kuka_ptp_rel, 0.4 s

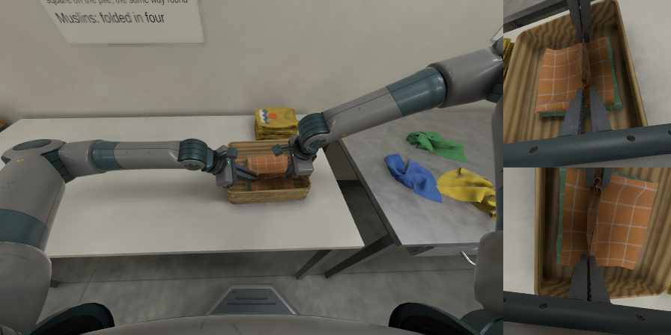R joints 110 32 -126 125 -107 58 3, 546 -142 64, 26 5 -97, 96 5 26, 2. L joints 74 40 -92 126 55 -48 7, 535 -5 60, 27 -62 -73, -96 -14 -24, 11. Torso joints 654. Base. Head 0 49. Camera 134 0 576, 66 0 -75, 0 -100 0

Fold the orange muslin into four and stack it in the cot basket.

R: PTP_REL {A1 -1.48, A2 -0.03, A3 -0.29, A4 1.40, A5 -3.64, A6 0.59, A7 2.95}
R: GRIP(2.8)
L: PTP_REL {A1 -1.20, A2 -0.03, A3 0.08, A4 1.06, A5 -2.63, A6 -0.73, A7 1.60}
L: GRIP(1.1)
